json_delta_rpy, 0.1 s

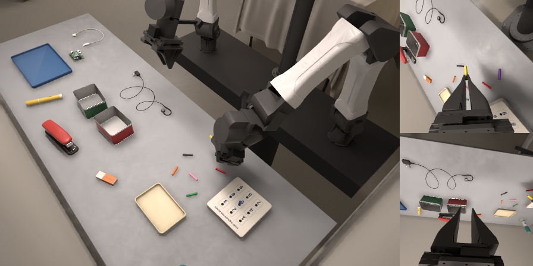R 339 -173 193, 40 1 -92, -3 100 0, 24. L 372 82 94, 22 -48 -85, -70 52 -48, 5. Camera 750 452 751, -42 -48 -77, -76 65 1

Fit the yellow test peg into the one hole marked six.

{"left": {"position": {"x": 3.7, "y": 10.2, "z": 3.2}, "rotation": {"roll": 2.1, "pitch": -4.4, "yaw": -2.8}, "grip": 0.00}}
